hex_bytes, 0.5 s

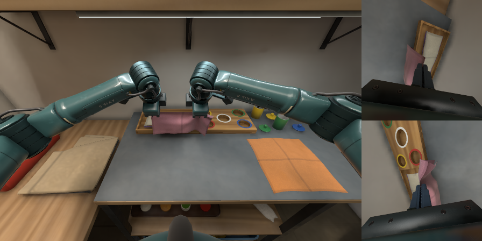R 63 313 456, 2 86 51, 0 51 -86, 2. L -94 314 459, -1 86 51, -1 -51 86, 2. Base. Head 0 38. Camera 480, 0 61 79, 100 0 0

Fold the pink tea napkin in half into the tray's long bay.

67153E9959FC7F57EFFBB992AB199B60080D80CFE8800800800800800
